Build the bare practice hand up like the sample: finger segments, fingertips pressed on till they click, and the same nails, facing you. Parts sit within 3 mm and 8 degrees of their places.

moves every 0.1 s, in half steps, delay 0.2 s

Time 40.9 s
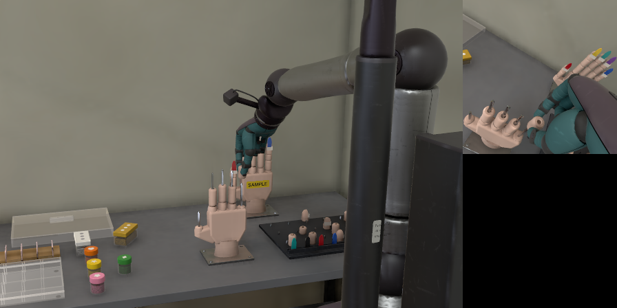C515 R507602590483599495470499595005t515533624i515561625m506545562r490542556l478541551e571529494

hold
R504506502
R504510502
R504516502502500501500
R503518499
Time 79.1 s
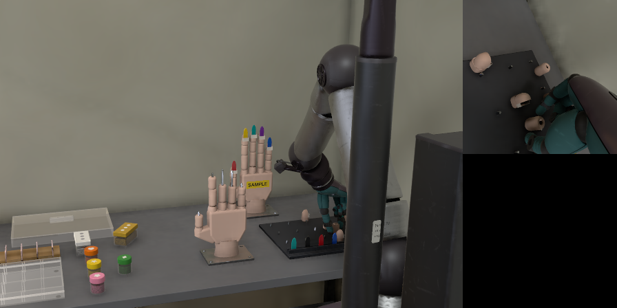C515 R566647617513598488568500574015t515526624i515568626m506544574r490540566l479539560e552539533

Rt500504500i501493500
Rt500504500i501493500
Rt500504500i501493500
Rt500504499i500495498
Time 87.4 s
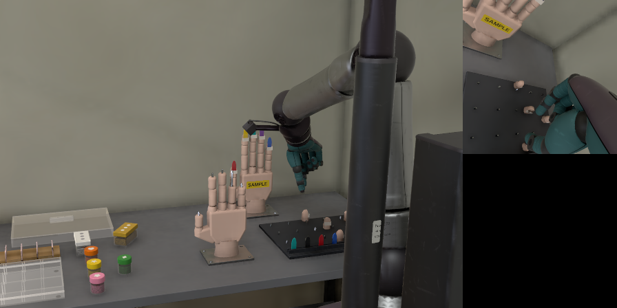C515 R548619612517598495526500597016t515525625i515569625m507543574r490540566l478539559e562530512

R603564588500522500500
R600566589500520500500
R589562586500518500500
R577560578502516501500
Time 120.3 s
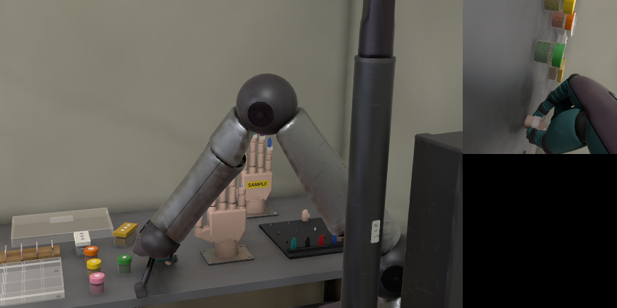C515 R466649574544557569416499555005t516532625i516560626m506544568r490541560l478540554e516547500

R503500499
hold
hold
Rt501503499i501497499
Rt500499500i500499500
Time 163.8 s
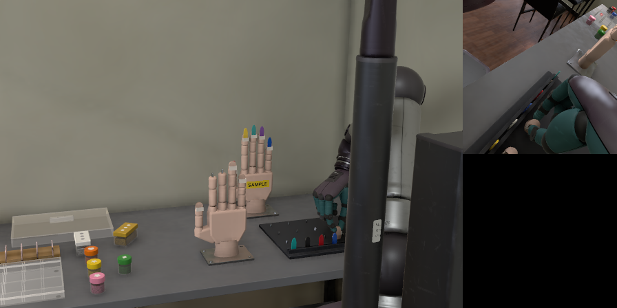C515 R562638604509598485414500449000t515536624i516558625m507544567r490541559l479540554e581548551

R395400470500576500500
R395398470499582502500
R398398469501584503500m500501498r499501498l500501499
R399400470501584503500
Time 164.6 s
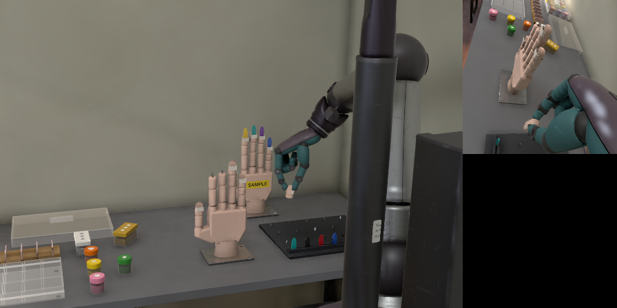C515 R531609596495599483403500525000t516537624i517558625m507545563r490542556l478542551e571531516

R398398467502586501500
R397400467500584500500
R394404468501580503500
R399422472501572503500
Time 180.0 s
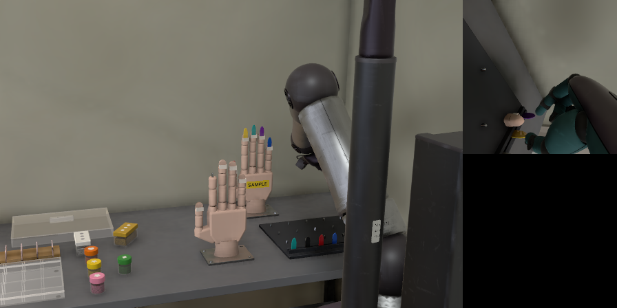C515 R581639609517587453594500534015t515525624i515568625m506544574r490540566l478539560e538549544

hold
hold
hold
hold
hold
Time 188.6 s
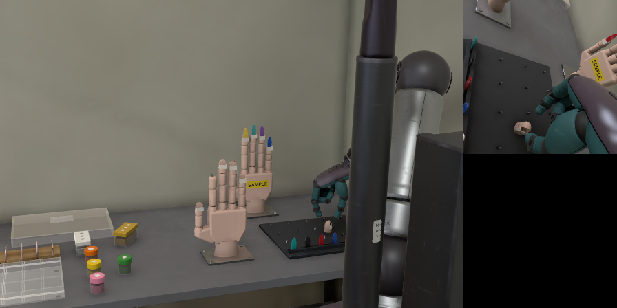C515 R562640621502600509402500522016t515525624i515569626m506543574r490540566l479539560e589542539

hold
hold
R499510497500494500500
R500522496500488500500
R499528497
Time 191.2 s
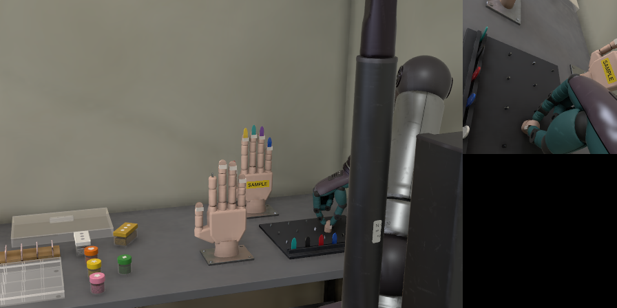C515 R562644620501600508401500516000t515535623i516556625m507544569r490540561l479539555e590544542

R408436509502526501500
R384430505502536501500t501512496m500500497r500501497l500501498
R372424497502544501500
R367420488502548501500
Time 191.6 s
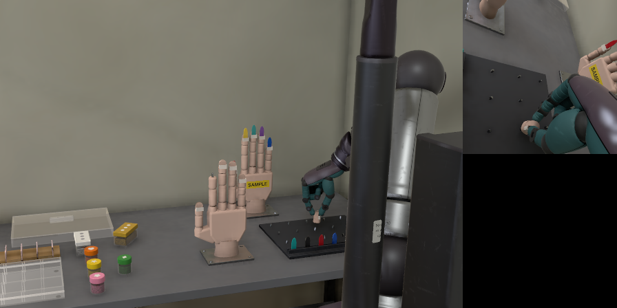C515 R550635622502600508404500528000t515535624i516556625m507544566r491540558l479540553e584540538

R368418480502552501500t501513496i502487495m500501498r499501499l500501499
R372416473502554501500
R374414468501556503500
R378412460501556503500r500501499l500501499
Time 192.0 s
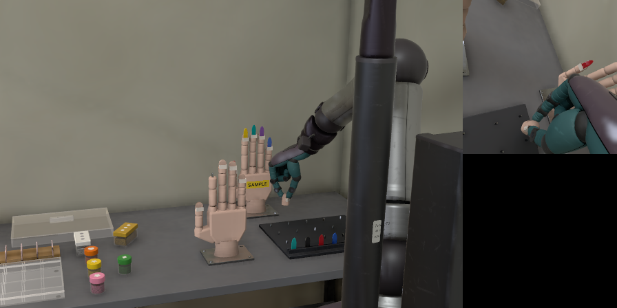C515 R527622619505600507417500556000t515535624i516556625m507545563r490542557l478541551e572534527

R380410455501556503500
R383408447502556501500
R388408441502556501500
R394408433501556503500
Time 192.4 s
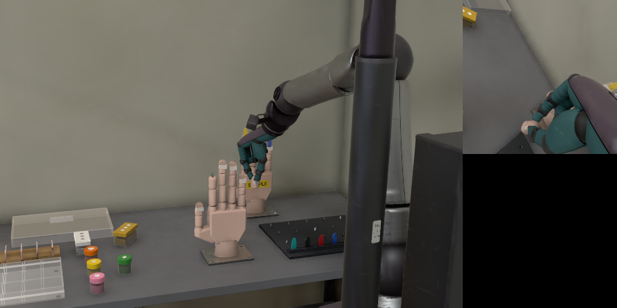C515 R510610614507600506434500575000t515535624i516556625m507545563r490542556l478542551e564531516

R403408423503554503500
R418414410504552502500
R434420398502548501500
R463444398502542501500
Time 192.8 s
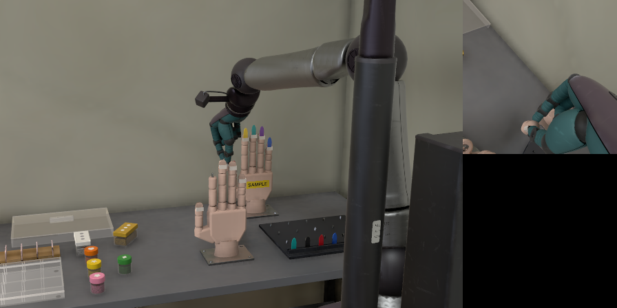C515 R493596602508600504459499591000t515535624i516556625m507545563r490542556l478542551e560530509

R490474410502532501500
R509504432500522500500
R512524459
R509528480
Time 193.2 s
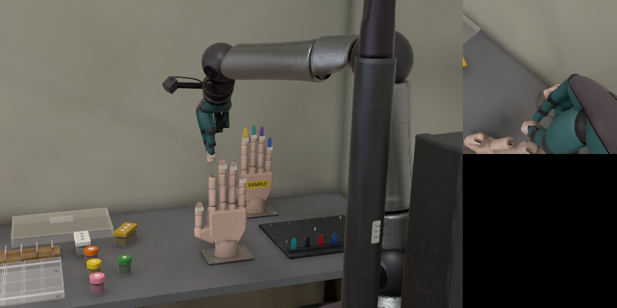C515 R489590587508600504477498597000t515535624i516556625m507545563r490542556l478542551e563529503

R505522494
Rt502512496r500501500
hold
hold
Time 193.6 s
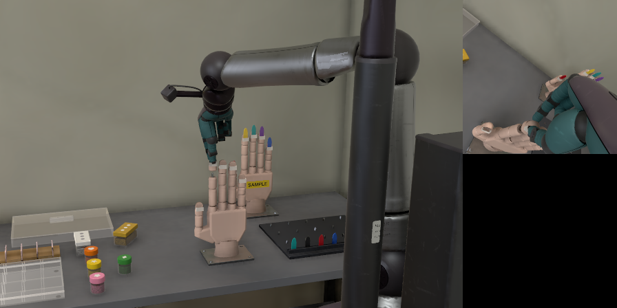C515 R490593585509600503479499598000t515535624i516556625m507545563r490542556l478542551e563529503

hold
hold
hold
R506498501
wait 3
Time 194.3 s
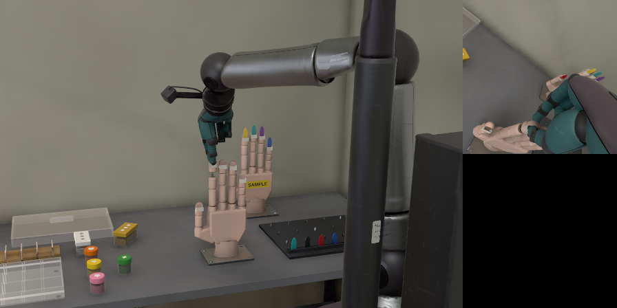C515 R490594585509600503479499598000t515535624i516556625m507545563r490543556l478542550e563529503

hold
R501502503497494501500
R500506504495488502500
R500508504497488503500
R501508503
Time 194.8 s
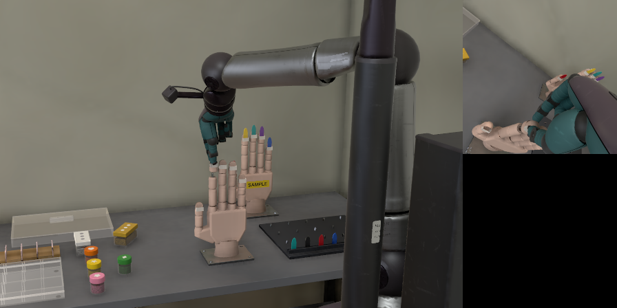C515 R490594585508600503478499598000t515535624i516556625m507545563r490543556l478542550e563529503

R503510499499496502500
R503512499
R503518499
R503524497
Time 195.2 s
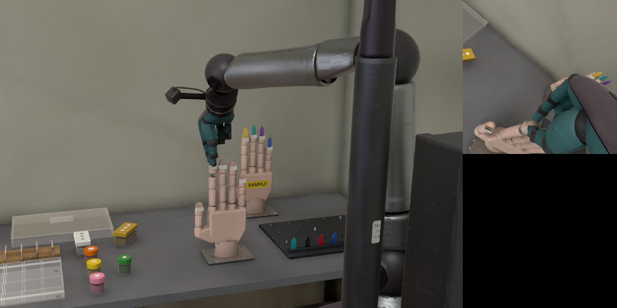C515 R490595586507600502474500596000t515535624i516556625m507545563r490543556l478542550e563529503

R505532498
R505536498
R505534498
R505526498
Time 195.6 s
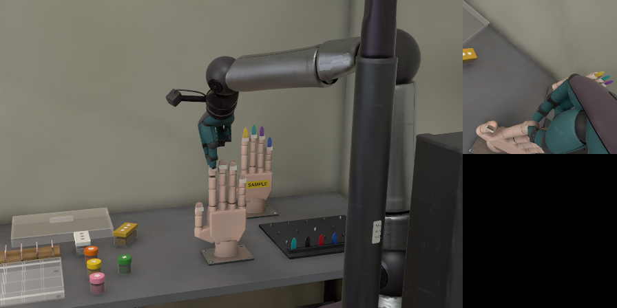C515 R490597585507600502473500596000t515535623i516556625m507545563r490543556l478542550e563529503

R504518500
R504508502
R503504503
R503500503
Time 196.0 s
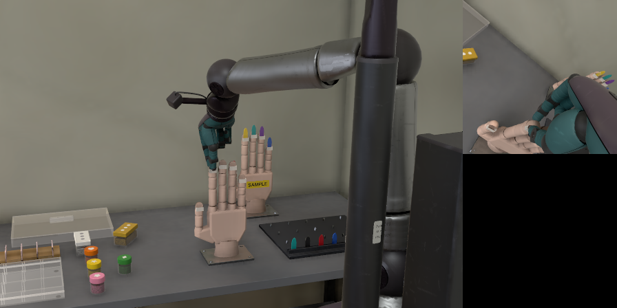C515 R490597585506600502473500596000t515535623i516556625m507545563r490543556l478542550e564529503

hold
hold
hold
Rt501511497i502490496
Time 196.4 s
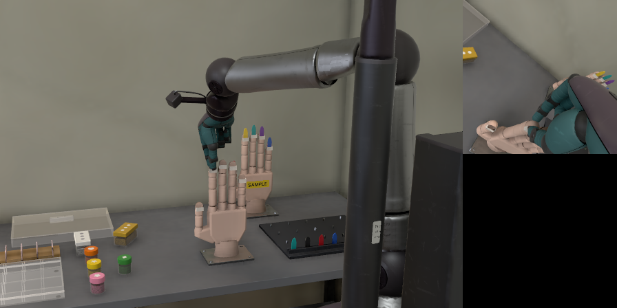C515 R490597585507600501473501596000t515535623i516555625m507545563r490543556l478542550e563529503

Rt500505499i501496499
Rt500499500i500501500
Rt500497500i499503500
Rt500495500i499505500
Rt500490500i499512500m500498503r500498504l500498503
Rt500489500m500497505r500499503l500499503
Rt500490500m500499507r500498507l501498506
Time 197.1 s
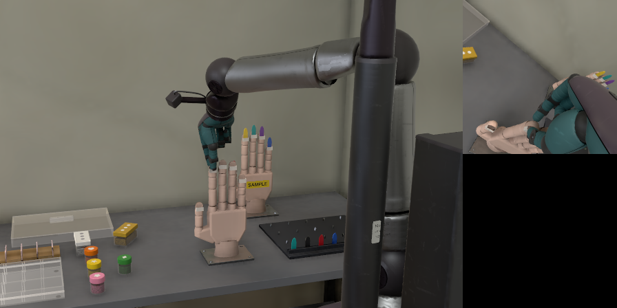C515 R490597586507600501473501596005t515531624i516559625m507545563r490543556l478542551e563529503

R503498499t500499500i500502500l501499503
R503496499m500502504r500500504l500500502
R503492499t500504501m500501504r500500502l500500502
R507478499m500500502r500500502
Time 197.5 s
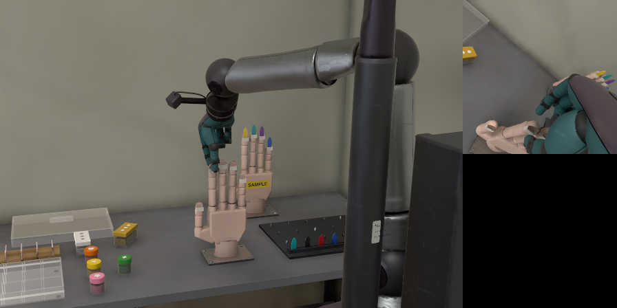C515 R490597586507600501474501596019t515522624i515569625m507543570r490541563l479540556e563529503

R513462499501500498500m499500502
R536452503502502495500m499500502r500500502l500500502
R562454508504502491500r500499501
R591474512508504486500m500500501
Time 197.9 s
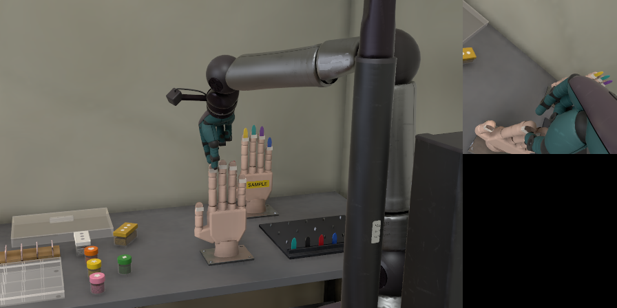C515 R491594586507600502474501596016t515525625i515568625m506544573r490541565l478540558e565529502

R613498516510504483500l501499501
R624524516512506479500
R626544517512506477500
R620560517513506475500
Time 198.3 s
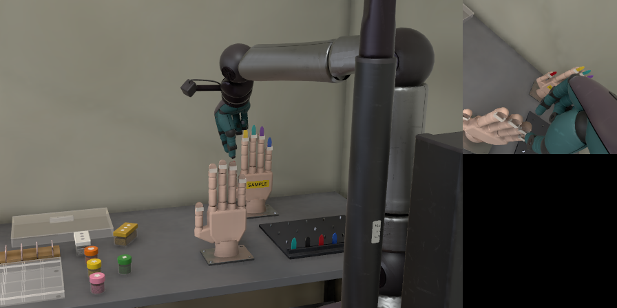C515 R505590588515599506475498597016t515525625i516568625m506543574r490540566l479539559e570529496

R618572516514506473500
R612582515514506473500
R607588515514506473500
R602594513514506473500
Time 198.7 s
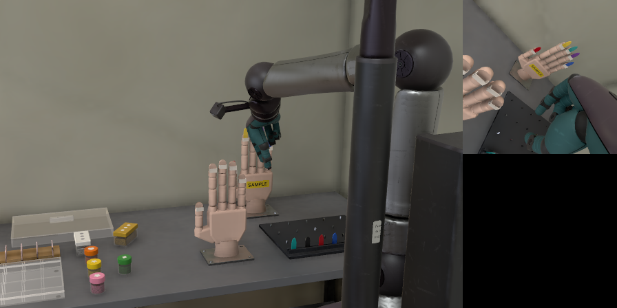C515 R526601591530595513479494598016t515525625i516568625m506543574r490540566l479539560e574529492

R595600512513506475500
R587608511513506475500
R581612510512506477500
R567612508512506479500
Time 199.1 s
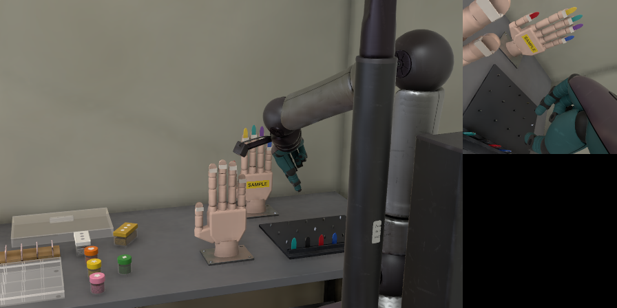C515 R541614593542589517481490598016t515525625i516568625m506543574r490540566l479539560e572529494

R554606507510504483500
R538590504
R523570502503500493500
R513544501
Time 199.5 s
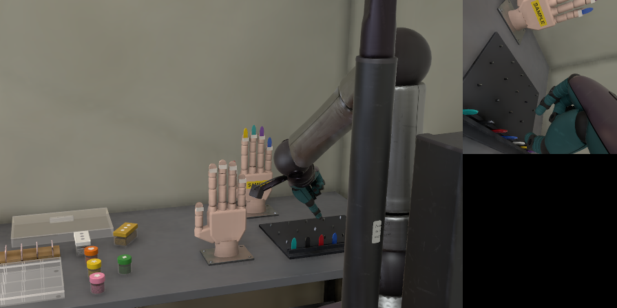C515 R552632595553582521483486598016t515525625i516568625m506543574r490540566l479539560e564529505

hold
R503508499
hold
hold
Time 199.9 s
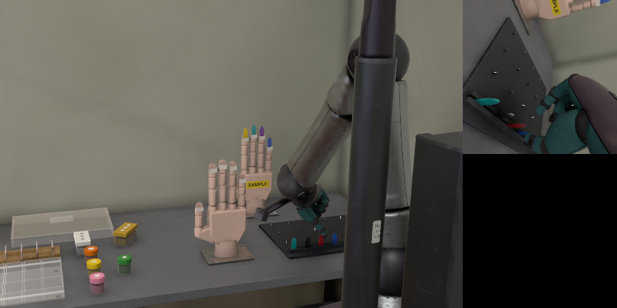C515 R554639596554581522482486597016t515525625i516568625m506543574r490540566l479539560e561530510

hold
hold
R503510499t500504500i500498500
R503522499500502500500t500506500i500496500
R503528499
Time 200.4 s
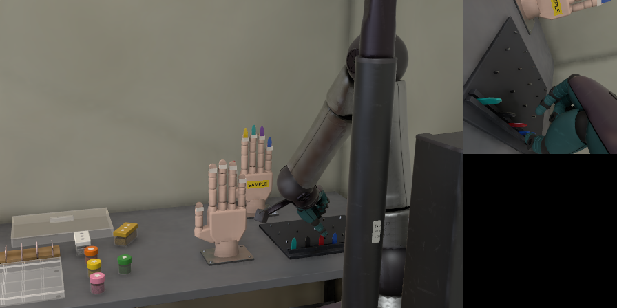C515 R554639595554581522482486597015t515526625i516568625m506543574r490540566l479539560e561530510

R503528499i500496500
Rt500502499i500499500
Rt500507498i500494499m500500499r500501499l500500499
Rt500502499i500498499m500501500r500501500l500501500
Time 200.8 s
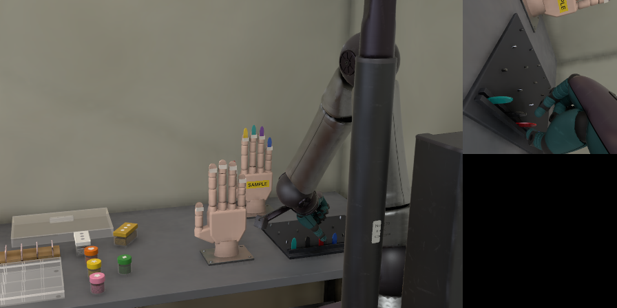C515 R554644595555581521483486598007t516532624i516564625m506543574r490540566l479539560e558531514

Rt500506498i500494498m500500498r500500499l500500499
Rt499496501i499503501m500500501r500500501l500500501
Rt500501500i500498500m500499500r499500500l500500499
Rt500506498i501493498m500500497r500500497l500500498
Rt500502501i500497501m500500501r500500501l500500501
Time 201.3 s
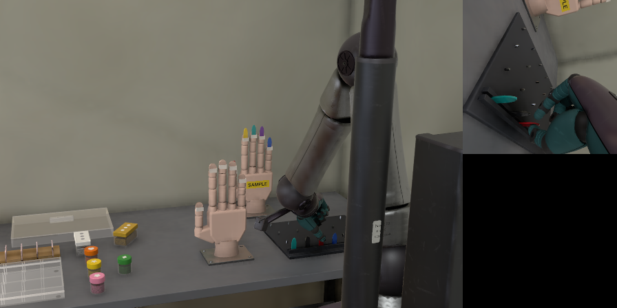C515 R554644595555581521483486598003t515534624i515562625m506543574r490540566l479539559e558531514

Rt500501501r500500501l500500501
Ri500501502
R501500498t500502501i501495500
Rt500504501i501494500
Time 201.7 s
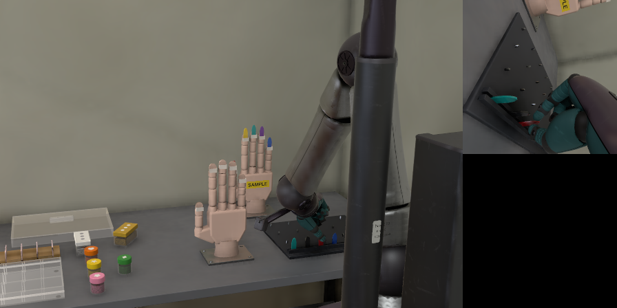C515 R554644595555581521483486598000t515537624i516559626m506543574r490540566l478539560e558531514

Rt500504500i501494500
Rt500504500
Rt501505498i501494498m500500499r500500499
Rt501509496i501490496m500500497r500500497l501500497
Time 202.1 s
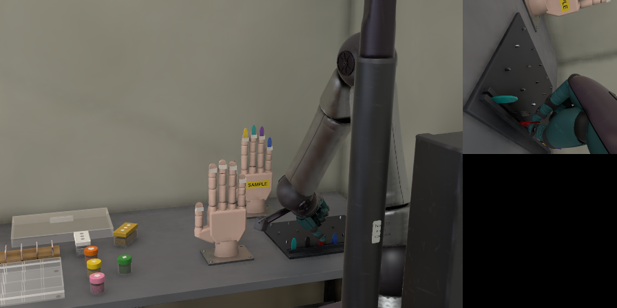C515 R554644595555581521483486598000t515539625i517554626m506543575r490540566l478539560e557531514

Ri501491496
R502492501t501511497i501490497m500500497r500500497
R502480501m500500497r500500497l501500497
R498462495t501510497m500500497
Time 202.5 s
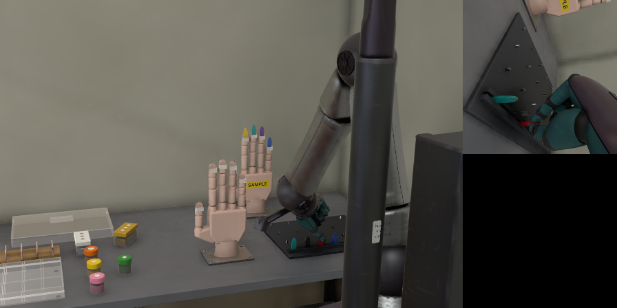C515 R554644595555581521483486598000t515540624i516553626m506543572r490540563l479539557e558531514

R492444483
R476430465m500500497r500500497l500500498
R458418448
R437416435
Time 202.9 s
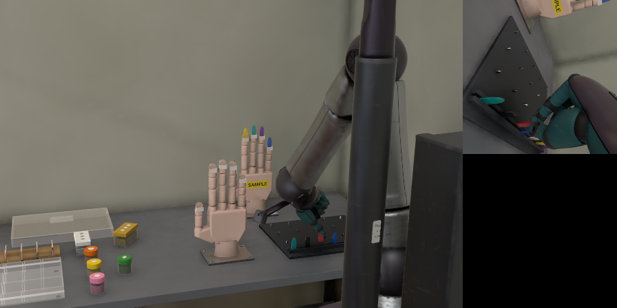C515 R552635592555581521483486597000t515540625i517552626m506544568r490540560l479539554e562530507

R423416428m500500497r500501498l500501498
R412422428
R404424431
R398428434497500501500m500501498r500501499l500501499
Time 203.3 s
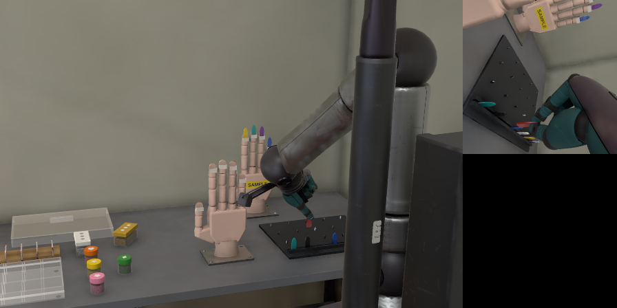C515 R541623583554581522483485597000t515540625i517552626m506544565r490541558l479540552e570529497

R393430441
R390432448
R384434455t502511497m500501499r499501499
R380438464
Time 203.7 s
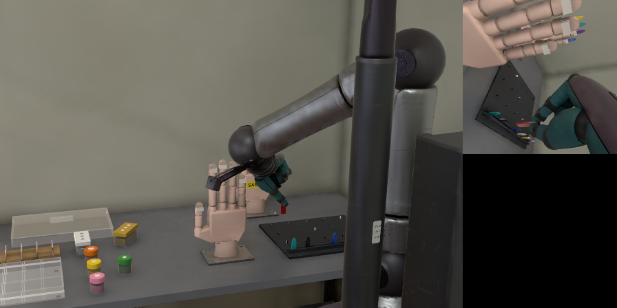C515 R524612573554581521483486597000t515540625i517552626m506545563r490541557l478541551e570529496

R376442473499498502500
R373448489
R371454503
R380472523
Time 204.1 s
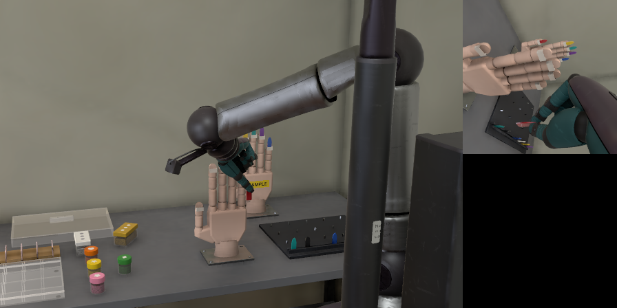C515 R505603569554582521482486597000t515540625i517552626m506545563r490542556l478541551e562529503

R393492542
R421518554
R449540560
R473552551
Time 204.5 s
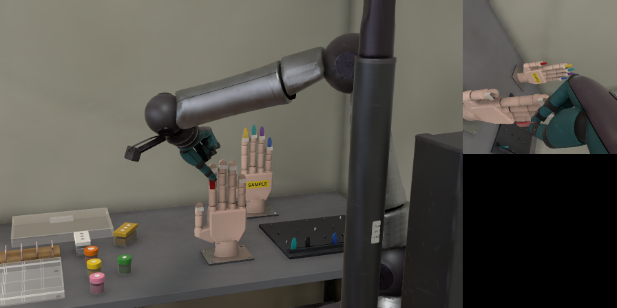C515 R486600574554582521482487598000t515540625i516552626m506545563r490542556l478541551e547533512

R491552535
R498540519
hold
hold
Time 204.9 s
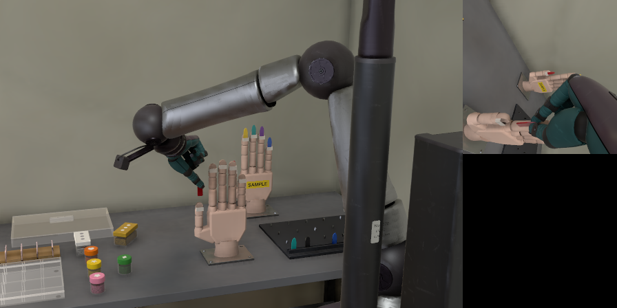C515 R483608581554582521482487597000t515540625i516552626m506545563r490542556l478541551e541536516

hold
hold
R503506497502496505500
R504512495505492509500
R506516496505492509500
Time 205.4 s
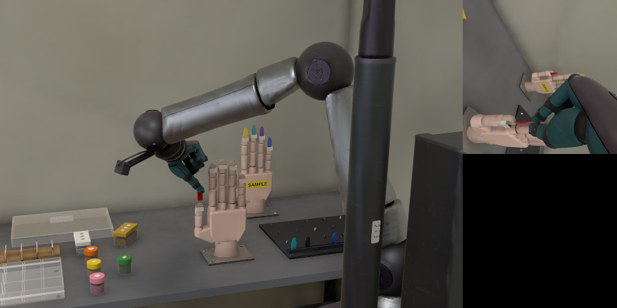C515 R483609581553582521482486597000t515540625i516552626m506545563r490542556l478541551e541536516

R504516500
R502516501
R501516503
R503516499
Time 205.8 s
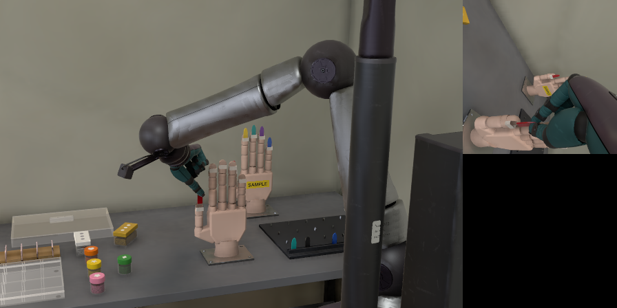C515 R483612581549583525479484596000t515540625i516552626m506545563r490542556l478541551e542535516

R503518499
hold
R503508499
hold
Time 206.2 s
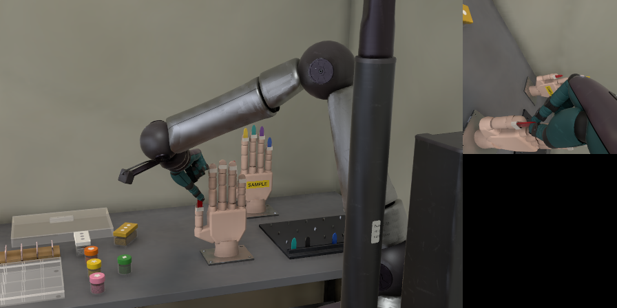C515 R483615581549583525479484596000t515540625i517552626m506545563r490542556l478541551e541536516

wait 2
Rt502506499i501496499
R503498499t500499500i500501500
Rt500498500i500502500
Rt500496499i499504500
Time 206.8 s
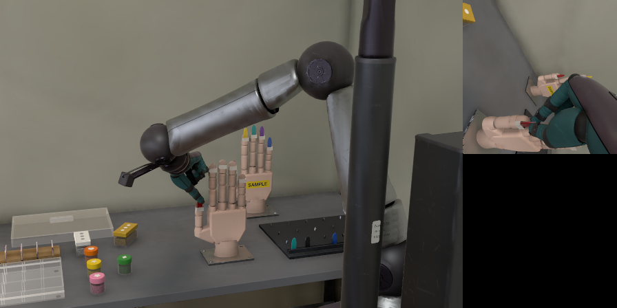C515 R483615581549583525479484596000t515539625i517552626m506545563r490542556l478541551e541536516

Rt500491499i498513500m500499503r500499502l500499502
Rt500491499i498515499m500499506r501497503l501497503
Rt500495499i499511498r500499506l501498505
Rt501500500i500503499m500498505
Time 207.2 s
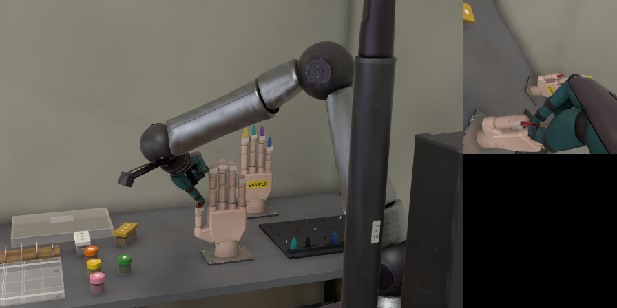C515 R483615581549583525479484596003t515533625i516557627m506545564r490541557l478541552e541536516

Rm500499504r500499503
Ri500498501m500500505r500500502l500500502
Rt500501500r500500502
Rm500500502r500500502l500500502
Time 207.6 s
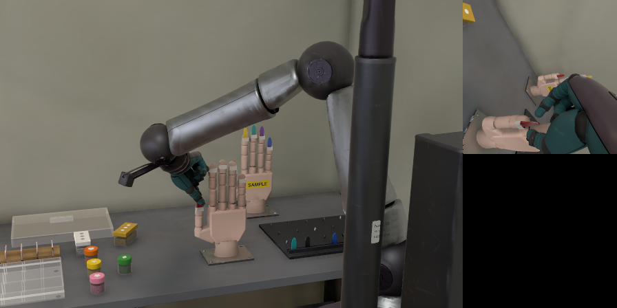C515 R483615581549583525479484596007t515531624i515564625m506543571r490539563l479539557e541536516

R503496499i500499500m500500501r500500502
R503494499m500500501r500500502l501500502
R503486493
R504476482
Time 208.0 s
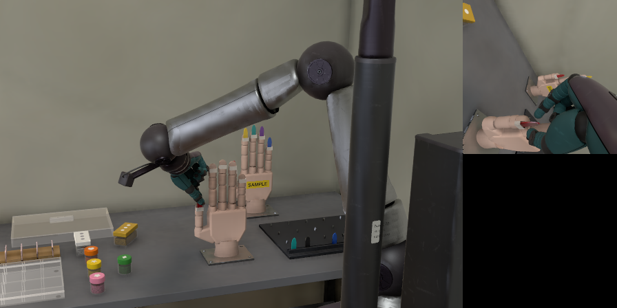C515 R483615581549583525479484596007t515531624i515563626m506543574r490540565l479539559e541536516

R515470456
R535470426
R565480409
R596496407
